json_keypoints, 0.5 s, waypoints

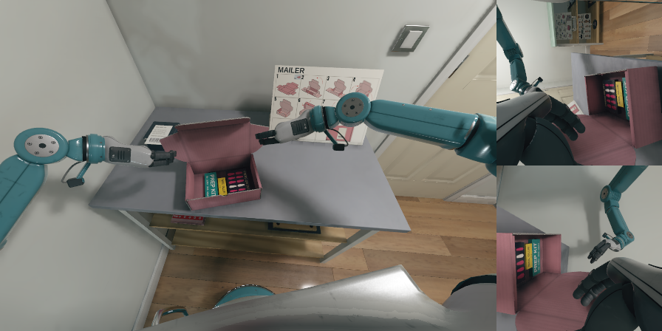R 524 -161 205, 67 30 -68, -30 95 12, 47, tips 15 16 124, 21 78 125, 4 78 125. L 525 166 192, 67 -33 -66, 43 90 -1, 48, tips 15 -15 124, 21 -78 125, 4 -78 125. Base. Camera 134 -15 579, 61 -12 -78, -19 -98 0
{"right": {"points": [443.0, -196.7, 286.4, 533.7, -192.7, 201.0, 513.4, -128.9, 209.1], "thumb": [15.2, 15.5, 124.0], "index": [20.9, 77.8, 125.2], "middle": [4.0, 78.2, 124.9]}, "left": {"points": [444.2, 205.5, 271.5, 539.7, 196.9, 191.8, 510.6, 135.6, 192.4], "thumb": [15.2, -15.5, 124.1], "index": [20.7, -78.5, 125.2], "middle": [4.1, -78.2, 125.2]}, "base": [0.0, 0.0, 0.000]}

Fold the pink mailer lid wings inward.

{"right": {"points": [453.3, -218.1, 272.5, 552.7, -201.1, 199.3, 519.8, -142.3, 199.2], "thumb": [15.1, 16.1, 124.3], "index": [20.9, 78.0, 125.2], "middle": [4.0, 78.9, 125.2]}, "left": {"points": [457.7, 217.5, 274.3, 556.5, 198.8, 200.6, 522.2, 140.3, 200.6], "thumb": [15.4, -15.6, 124.1], "index": [20.7, -78.6, 125.1], "middle": [4.2, -78.2, 125.1]}, "base": [-0.1, 0.0, 0.000]}
